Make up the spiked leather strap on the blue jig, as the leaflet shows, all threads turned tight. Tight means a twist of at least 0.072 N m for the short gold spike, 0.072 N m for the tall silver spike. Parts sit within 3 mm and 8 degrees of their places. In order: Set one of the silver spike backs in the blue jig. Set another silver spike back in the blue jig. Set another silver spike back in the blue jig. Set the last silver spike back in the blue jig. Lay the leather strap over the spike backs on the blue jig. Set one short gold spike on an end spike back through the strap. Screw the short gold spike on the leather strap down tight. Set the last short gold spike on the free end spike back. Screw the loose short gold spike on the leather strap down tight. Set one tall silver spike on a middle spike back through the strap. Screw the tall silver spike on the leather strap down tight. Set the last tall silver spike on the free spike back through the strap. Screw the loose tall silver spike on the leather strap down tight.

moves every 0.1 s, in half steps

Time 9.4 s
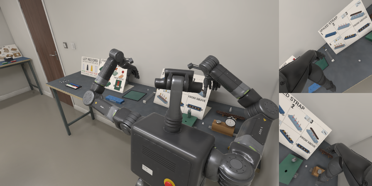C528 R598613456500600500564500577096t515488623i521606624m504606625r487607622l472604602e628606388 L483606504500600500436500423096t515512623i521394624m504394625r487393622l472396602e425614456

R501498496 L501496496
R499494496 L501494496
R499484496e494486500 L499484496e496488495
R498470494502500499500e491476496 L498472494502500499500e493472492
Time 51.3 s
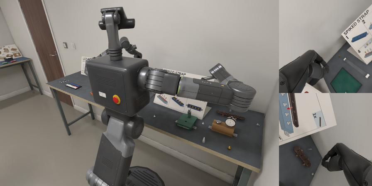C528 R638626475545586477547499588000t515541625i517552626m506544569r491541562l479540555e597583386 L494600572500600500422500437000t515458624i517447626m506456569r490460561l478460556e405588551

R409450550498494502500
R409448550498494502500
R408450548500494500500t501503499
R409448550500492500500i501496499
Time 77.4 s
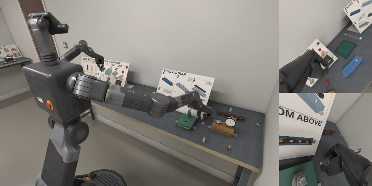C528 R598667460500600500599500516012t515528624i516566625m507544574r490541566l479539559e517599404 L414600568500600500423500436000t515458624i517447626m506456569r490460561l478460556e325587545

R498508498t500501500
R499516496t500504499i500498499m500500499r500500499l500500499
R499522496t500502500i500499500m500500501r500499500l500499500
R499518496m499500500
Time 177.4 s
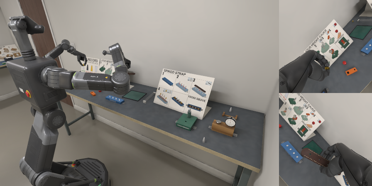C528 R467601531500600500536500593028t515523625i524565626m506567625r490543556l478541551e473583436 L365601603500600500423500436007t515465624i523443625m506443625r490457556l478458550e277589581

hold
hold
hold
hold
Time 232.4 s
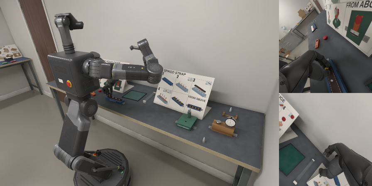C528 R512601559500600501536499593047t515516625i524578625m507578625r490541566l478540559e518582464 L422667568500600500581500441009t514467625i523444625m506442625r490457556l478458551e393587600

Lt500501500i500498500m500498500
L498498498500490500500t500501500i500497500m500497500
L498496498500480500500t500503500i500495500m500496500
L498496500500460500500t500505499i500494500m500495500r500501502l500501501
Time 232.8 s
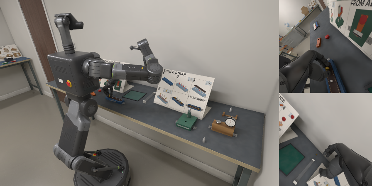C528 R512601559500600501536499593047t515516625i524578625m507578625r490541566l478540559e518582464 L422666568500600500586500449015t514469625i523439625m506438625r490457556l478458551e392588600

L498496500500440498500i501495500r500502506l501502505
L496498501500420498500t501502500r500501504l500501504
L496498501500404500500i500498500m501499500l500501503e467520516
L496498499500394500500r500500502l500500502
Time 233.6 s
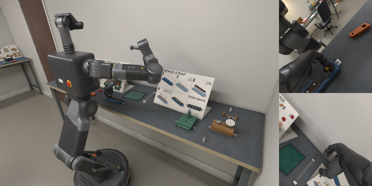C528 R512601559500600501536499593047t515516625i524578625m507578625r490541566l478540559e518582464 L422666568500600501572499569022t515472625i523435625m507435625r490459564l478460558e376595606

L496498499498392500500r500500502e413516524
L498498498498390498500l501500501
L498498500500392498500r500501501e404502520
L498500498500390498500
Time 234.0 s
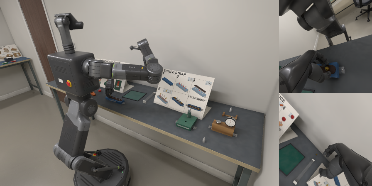C528 R512601559500600501536499593047t515516625i524578625m507578625r490541566l478540559e518582464 L422666568500600501507499600022t515472625i523435625m507435625r490459565l479460559e358597610

L498498498500392498500r500501501l500501501
L497498497500394498500
L497498497500394498500e416488503
L497498497500400498500e427498496
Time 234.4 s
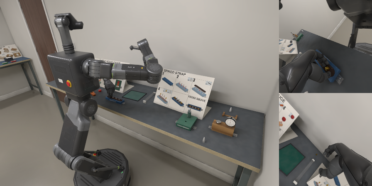C528 R512601559500600501536499593047t515516625i524578625m507578625r490541566l478540559e518582464 L422666568499600500440499580022t515472625i523435625m507435625r490460566l478461560e341597611

L499496496500402498500e425536478
L499498494500410498500e429574459
L498498498502420498500
L498498500502440498500
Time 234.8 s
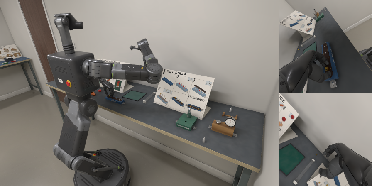C528 R512601559500600501536499593047t515516625i524578625m507578625r490541566l478540559e518582464 L422666568500600500406500534022t515472625i523435625m507435625r490460566l478461560e328606605

L500496500502466500500
hold
hold
L498500500
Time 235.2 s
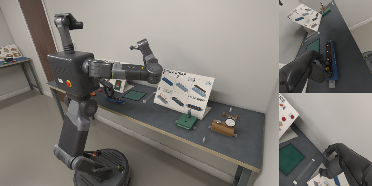C528 R512601559500600501536499593047t515516625i524578625m507578625r490541566l478540559e518582464 L422666568500600500403500525022t515472625i523435625m507435625r490460566l478461560e327609604

Lt500497500i500501500m500501500
Lt500494500i500504500m500505500
hold
Lt500495500i500504500m500505500
Lt500495500i500504500m500505500
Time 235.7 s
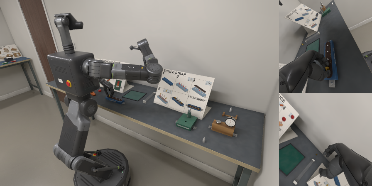C528 R512601559500600501536499593047t515516625i524578625m507578625r490541566l478540559e518582464 L422666568500600500403499525012t515466625i523439625m507440625r490460566l478461560e327609604

Lt500495500i500504500m500505500
Lt500500499i500504500m499500500
Lt500500499i500505500
Lt500494499i500501500m500503499
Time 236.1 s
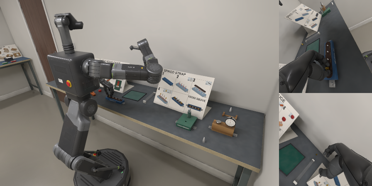C528 R512601559500600501536499593047t515516625i524578625m507578625r490541566l478540559e518582464 L422666568500600500403499525010t515466625i524443626m506441626r490460566l478461560e327609604

Lt501489497i499502498m500506498r500499498l501499498
L498500498500502498500t501490498i499501499m500505499r500500497
L498500498500512498500t501490497i499503499m500505498r500500497l501500497
L498500498500526500500r500500497l500500497
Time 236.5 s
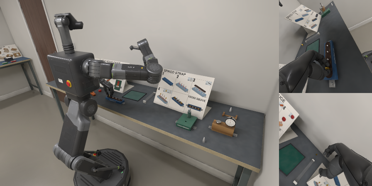C528 R512601559500600501536499593047t515516625i524578625m507578625r490541566l478540559e518582464 L422666568500600500404500528007t516464625i523442625m506442626r490460564l479461558e327608604

L500502500500548500500t500490497r500500497
L500502498500568500500i500504498m499505498r500500497l501500498e534472521
L498502498500584500500t500489496i499505498m499506497r500500497l501499498
L498502498500596502500t500488496l501499498
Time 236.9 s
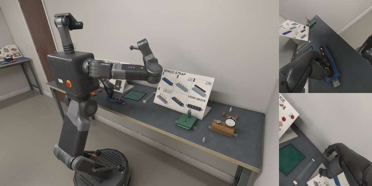C528 R512601559500600501536499593047t515516625i524578625m507578625r490541566l478540559e518582464 L422666568500600501423500563006t516464625i524442625m506443625r490460560l479460555e332603608

L498502500500606502500i499504499r500499497l500500498
L498502498498614500500l500500498
L498502498498618500500
L498502498500622500500
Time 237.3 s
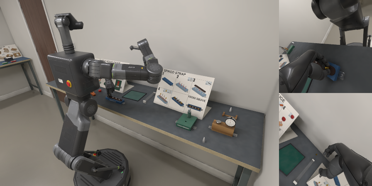C528 R512601559500600501536499593047t515516625i524578625m507578625r490541566l478540559e518582464 L422666568501600501485500599006t516463624i523442625m506443625r490459557l479460552e348602610

L498502498500624502500t499489497r500499499l500499499
L498502498500624502500e615486482
L498502498500624502500
L496502499502624502500r499499499l500499499
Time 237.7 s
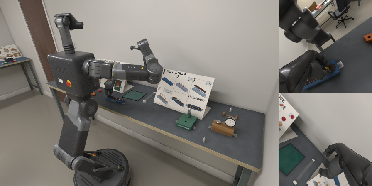C528 R512601559500600501536499593047t515516625i524578625m507578625r490541566l478540559e518582464 L422666568501600500562499579006t516464625i523442625m506443625r490458557l478459551e369600607

L496502499502624502500
L496502499502624502500e576478472
L496502499502622502500e571458478
L496502501502622502500e569446478
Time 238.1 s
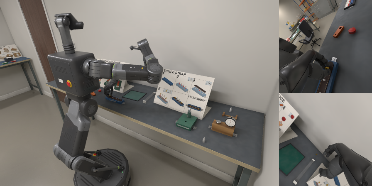C528 R512601559500600501536499593047t515516625i524578625m507578625r490541566l478540559e518582464 L422666568501600500600499509006t518464625i523442625m505444625r490458556l478458551e384595602

L496502501500614502500t496488496m501504499r500499500
L496502501500596502500
L497502503502566502500
L497502503502534500500t493489496i499505498m500502499
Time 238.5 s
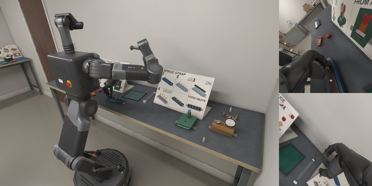C528 R512601559500600501536499593047t515516625i524578625m507578625r490541566l478540559e518582464 L422666568500600499585500448005t519464625i523442625m506445625r490457556l478458550e391589600

hold
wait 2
Lt494491497i500504499
Lt498497499i500502500m500501500
Lt500501500i500499500m500499500
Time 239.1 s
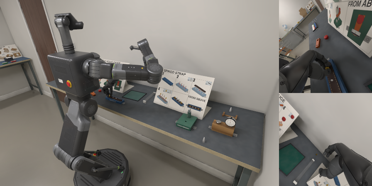C528 R512601559500600501536499593047t515516625i524578625m507578625r490541566l478540559e518582464 L422666568500600500583500444006t519464625i524442625m506445624r490457556l478458550e392588600

L497500503502496500500t500501500
L498500502502486500500t499501500i500498500m500497500
L498498502500474500500t499501500i500497500m500496501
L498498500500454500500t499505500i500494500m500493501r500500501l500500501
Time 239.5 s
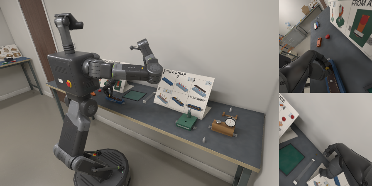C528 R512601559500600501536499593047t515516625i524578625m507578625r490541566l478540559e518582464 L422666568500600500587500451011t519467625i524440625m505443624r490457556l478458550e391589600

L498498500500432498500t498507499m501491501r500502504l500502504e481514508
L498498500500410498500t497505499r500501503l501503504
L496496501500396498500t497502499m501497500r500502506l501501503
L496496499500388500500t498499500r500500504l501502503
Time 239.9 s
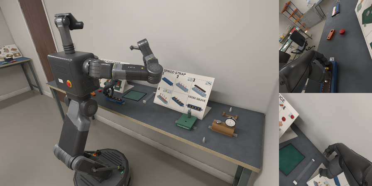C528 R512601559500600501536499593047t515516625i524578625m507578625r490541566l478540559e518582464 L422666568501600500600499503023t516473624i524435625m506434625r490459560l478460554e386593602

L496498499500386500500r500500504e442522524
L496500499500386500500r500500502l501501503
L496498501500386498500r500500502e420514528
L496498499500386498500r500500502
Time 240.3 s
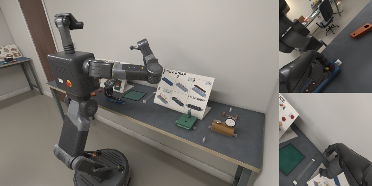C528 R512601559500600501536499593047t515516625i524578625m507578625r490541566l478540559e518582464 L422666568500600501569499572022t515472624i524435625m507435625r490459564l479462558e373597607

L498498498500388498500l500500501e405510524
L497498497498388498500r500501501
L498498498500388498500l500499501e397502515
L496498499500386498500
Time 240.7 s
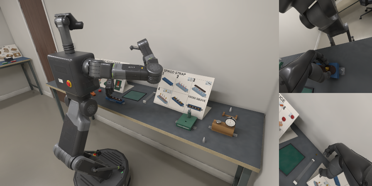C528 R512601559500600501536499593047t515516625i524578625m507578625r490541566l478540559e518582464 L422666568499600501500499600022t515472624i524435625m507435625r490460566l479462559e354599611

L498498498500390498500
L497498497499406496500
L499498496499428496500e445492500
L499498496500458498500
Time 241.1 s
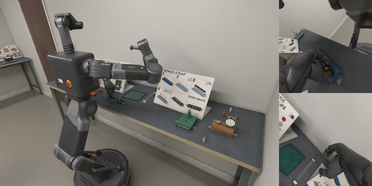C528 R512601559500600501536499593047t515516625i524578625m507578625r490541566l478540559e518582464 L422666568500600500440500580022t515472624i524435625m507435625r490460566l479461559e338598611

hold
hold
hold
hold
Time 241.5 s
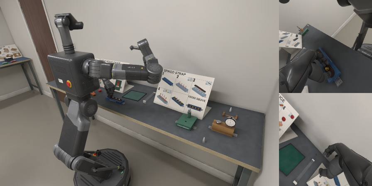C528 R512601559500600501536499593047t515516625i524578625m507578625r490541566l478540559e518582464 L422666568500600500434500575022t515472624i524435625m507435625r490460566l479461559e337598611

Lt500495500i500504500m500505500
hold
Lt500495500i500505500m500505500
Lt499495500i500505500m500505500
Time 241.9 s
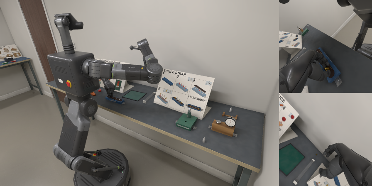C528 R512601559500600501536499593047t515516625i524578625m507578625r490541566l478540559e518582464 L422666568500600500434500575012t516467625i524440625m507440625r490460566l479461559e337598611

Lt499495500i500505500m500505500
Lt499500500i500505500m500505500
Lt500501499i500505500m500500499
L498498500i500506500
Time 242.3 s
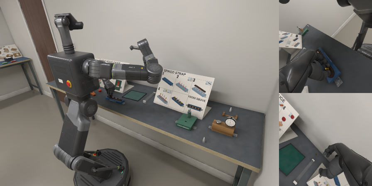C528 R512601559500600501536499593047t515516625i524578625m507578625r490541566l478540559e518582464 L422666568500600500434500575009t515467625i524445626m507442626r490460566l479461559e337598611

Lt501489497i499503499m499505498r500500499
Lt501482495i498505497m499509497r500500497l500500497
L498498500500504500500t501482495i498506496m499509497l501500497
L498500500500512500500t501484495m499509496r500500497
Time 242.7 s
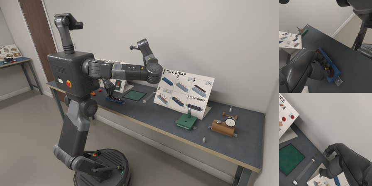C528 R512601559500600501536499593047t515516625i524578625m507578625r490541566l478540559e518582464 L422666568500600500435500576004t515464624i524446625m506443626r490460563l479461557e337597611

L498502498500524500500r500500497l501499498
L500502500502536500500t501483494i498506497m500510495l501500498
L500502500502550500500t501481493i498507497m500511495r500500497l500500498
L498502500500560500500t501479492i498508497m500511495r500500497l500500498
